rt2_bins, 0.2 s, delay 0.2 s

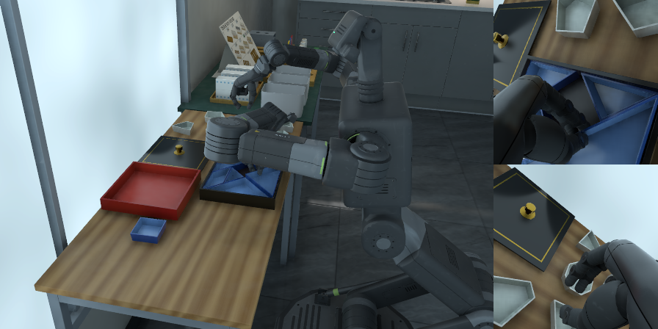R 466 -368 165, 0 1 -100, 100 0 0, 22, tips 15 29 125, 24 65 125, 6 65 125, -10 41 66, -21 39 60. L 364 -129 41, -15 15 -98, -77 61 21, 0, tips 14 -39 124, 24 -50 125, 6 -52 125, -10 -43 55, -22 -42 51. Base. Camera 146 1173 797, 17 -86 -49, -98 -21 2

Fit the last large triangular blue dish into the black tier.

0 128 128 128 128 128 128 197 128 128 128 128 128 128 128 128 128 128 128 128 128 128 128 128 128 126 128 128 128 255 128 128 128 128 128 128 128 128 128 128 128 128 128 128 128 128 128 128
